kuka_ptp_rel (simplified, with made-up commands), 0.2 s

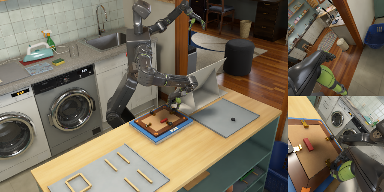R joints 64 94 -84 112 110 -98 -137, 209 -433 71, 0 0 -100, -90 44 0, 9, tips 16 31 124, 16 64 125, 6 45 63, -10 43 56, -22 42 51. L joints 75 56 -35 101 65 -102 29, 508 338 331, 0 0 -100, -100 0 0, 96, tips 15 12 123, 21 -106 124, 4 -106 125, -13 -107 122, -28 -104 102. Torso joints 462. Base. Camera -5 -1944 1061, 2 86 -50, 100 -5 -6

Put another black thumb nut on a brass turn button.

R: PTP_REL {A1 -0.32, A2 -0.17, A3 -0.28, A4 -0.29, A5 -0.26, A6 0.49, A7 -0.30}
R: GRIP(0.0)
